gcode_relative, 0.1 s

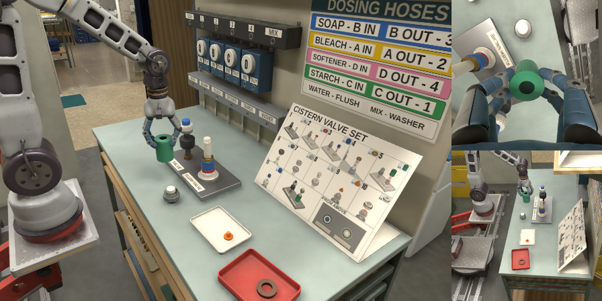R 653 11 169, 1 0 -100, -93 37 -1, 38, tips 19 -27 146, 18 27 146, -18 27 146, -18 -28 146. Camera 350 -830 621, 47 73 -49, 84 -54 0

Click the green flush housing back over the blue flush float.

G91 G1 X15.7 Y-8.3 Z17.3 A-0.2 B0.0 C0.2 S23.1
